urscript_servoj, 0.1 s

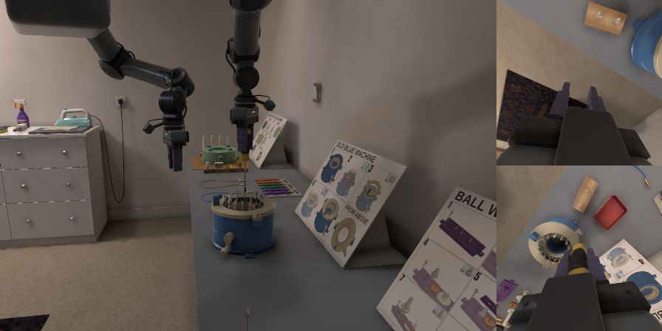R joints 83 -7 -116 64 -64 5 38, 486 54 268, 0 0 -100, 81 59 0, 30. L joints 35 47 -71 110 -77 -41 142, 311 214 191, 0 -1 -100, 0 -100 1, 36. Torso joints 744. Base. Camera -47 -936 473, 47 85 -23, 88 -48 1
servoj([1.4512, -0.1159, -2.0191, 1.1211, -1.1242, 0.0793, 0.6553]) # right
rq_move(174) # right
servoj([0.6154, 0.8260, -1.2453, 1.9251, -1.3373, -0.7104, 2.4725]) # left
rq_move(158) # left
set_torso([0.744])
set_base([0.000, 0.000, 0.0000])

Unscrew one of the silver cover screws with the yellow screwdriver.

servoj([1.5068, -0.1518, -2.1416, 1.1401, -1.0270, 0.1704, 0.2596]) # right
rq_move(255) # right
servoj([0.6134, 0.8272, -1.2460, 1.9239, -1.3338, -0.7113, 2.4690]) # left
set_torso([0.745])
set_base([0.000, 0.000, -0.0003])
